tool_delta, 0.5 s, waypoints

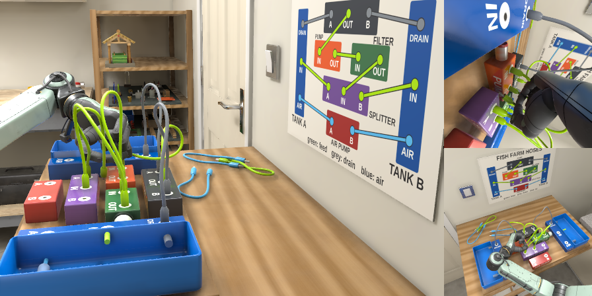R -243 270 933, 7 40 -91, 99 6 10, 0, tips 24 47 126, 26 63 127, 8 52 87, -13 48 78. Base. Camera 371, 0 25 97, 100 0 0

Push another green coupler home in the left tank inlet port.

R499501505500500500500t498496502i499497503m500500502r500500502 B500500500
